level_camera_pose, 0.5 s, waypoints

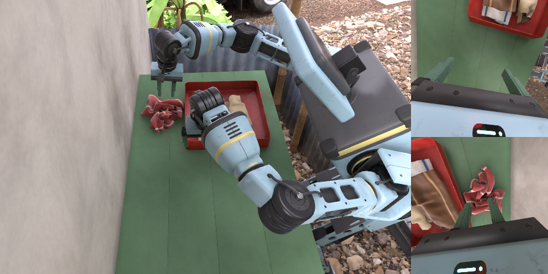R -147 815 981, -11 99 1, -99 -11 -6, 37. L 2 763 687, -1 96 26, 100 -1 5, 110. Base. Camera 974, 0 73 68, 100 0 0
R463704495489599501401489494037 L500691422499596526600499505110 B500500500

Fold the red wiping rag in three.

R456720480485598510401485495034
